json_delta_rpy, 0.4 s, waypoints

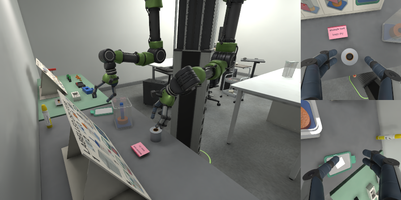R 423 -350 123, 48 -24 -85, 63 -58 52, 56, tips 0 -37 145, 12 37 147, -12 36 147. L 455 24 98, 33 -27 -90, -63 -77 0, 67, tips 0 43 146, 12 -41 147, -12 -41 147. Base. Camera 989 316 457, -79 -48 -39, -51 86 -1

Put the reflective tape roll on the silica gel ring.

{"right": {"position": {"x": -12.4, "y": -16.7, "z": -34.4}, "rotation": {"roll": -7.7, "pitch": 10.4, "yaw": 25.8}, "thumb": {"thumb_x": 0.0, "thumb_y": 0.3, "thumb_z": 0.0}, "middle": {"middle_x": 0.0, "middle_y": -0.1, "middle_z": 0.0}}, "left": {"position": {"x": 0.1, "y": 0.1, "z": 0.0}, "thumb": {"thumb_x": 0.0, "thumb_y": 0.2, "thumb_z": -0.3}}, "base": {"forward": -0.1, "left": 0.1, "turn_left": 0.0}}
